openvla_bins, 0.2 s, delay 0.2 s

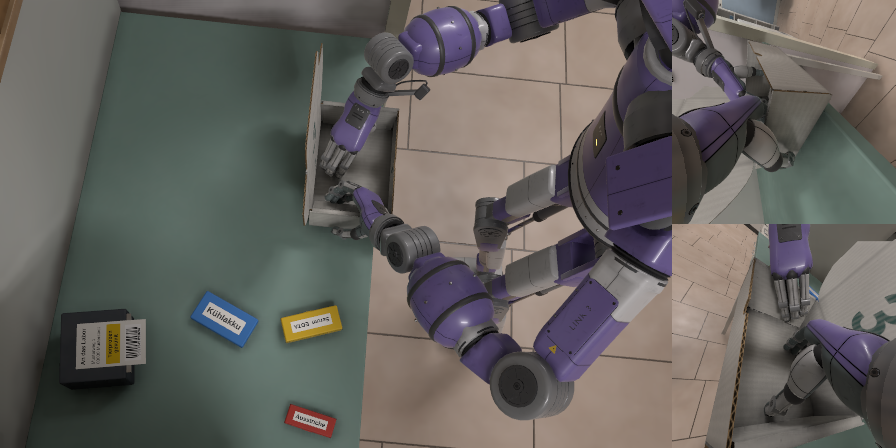R 28 -141 1480, -13 31 94, -50 80 -34, 90, tips 13 -7 124, 20 99 125, 3 99 125, -13 99 122. L 4 -5 1408, -71 23 66, -7 92 -39, 46, tips 15 -30 123, 21 -93 126, 4 -89 125, -12 -86 122. Base. Camera 1354, 6 -34 -94

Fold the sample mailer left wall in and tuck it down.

128 128 128 128 128 128 230 128 128 128 128 128 128 128 128 128 128 128 128 128 130 127 130 127 128 115 128 128 128 128 128 128 128 128 128 128 128 128 128 128 128
